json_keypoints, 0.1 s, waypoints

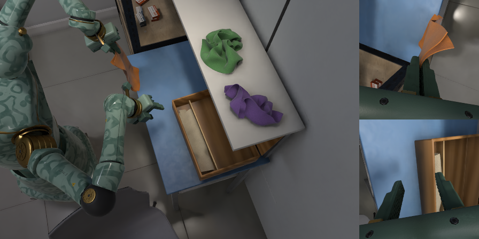R 557 -248 139, 57 3 -82, 82 4 57, 49. L 521 9 225, 33 -5 -94, -93 14 -33, 3. Base. Camera 434 -704 1144, 18 35 -92, 90 -44 0
{"right": {"points": [489.1, -251.5, 237.6, 529.0, -249.1, 119.3, 585.6, -246.6, 158.6]}, "left": {"points": [481.1, 15.4, 337.7, 510.2, 11.0, 220.8, 531.3, 7.7, 228.4]}, "base": [0.0, 0.0, 0.000]}

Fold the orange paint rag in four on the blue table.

{"right": {"points": [490.1, -251.3, 237.5, 529.6, -248.8, 119.1, 586.4, -246.7, 158.2]}, "left": {"points": [479.2, 15.5, 344.1, 510.1, 10.9, 227.8, 528.7, 8.0, 234.6]}}
